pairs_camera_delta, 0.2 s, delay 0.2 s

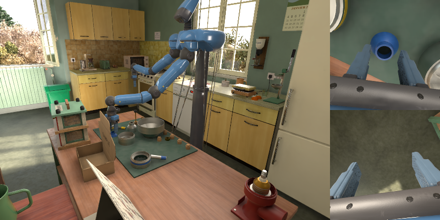R -368 -306 2329, -2 94 34, 15 33 -93, 94. L -383 149 1404, -2 94 33, 87 18 -46, 50. Base. Camera 1453, 2 -94 -34

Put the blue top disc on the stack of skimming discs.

R: position x=+0 y=+0 z=+0 | L: position x=+0 y=+12 z=+5 | base forward=+0 left=+0 turn_left=+0.0
